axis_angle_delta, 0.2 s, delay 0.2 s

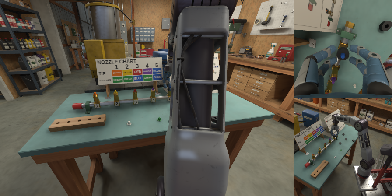R 653 -453 102, 0 1 -100, -96 27 0, 34, tips 18 -25 146, 18 25 146, -18 25 147, -18 -25 147. Base. Head -47 27. Camera 312 123 366, 61 -65 -46, -73 -68 0

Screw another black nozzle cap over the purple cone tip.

position: -2.8 -2.6 3.2; rotation: 0.00 -0.01 1.00 31.3; gripper: 4.3; thumb: 0.0 -0.4 0.0; index: 0.0 0.4 0.0; middle: 0.0 0.4 0.0; ring: 0.0 -0.4 0.0
base: 0.0 0.0 0.0
